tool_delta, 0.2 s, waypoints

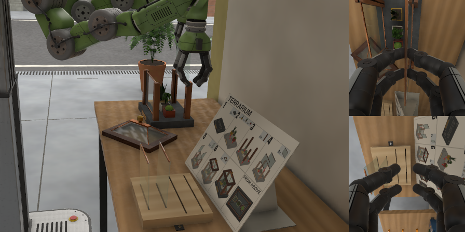R 72 321 1149, 0 100 0, 97 0 24, 17, tips 19 -17 147, 18 17 147, -18 17 147, -18 -17 146. L 62 325 1753, -10 99 -3, 96 10 27, 0, tips 18 5 145, 18 -7 146, -18 -7 146, -18 5 146. Base. Camera 672, 2 36 93, 100 -6 0

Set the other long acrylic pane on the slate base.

R500500500500500500501t500500500i500500500m500500500r500500500 L500504534t500473482i500542466m500541467r500460469 B500500500
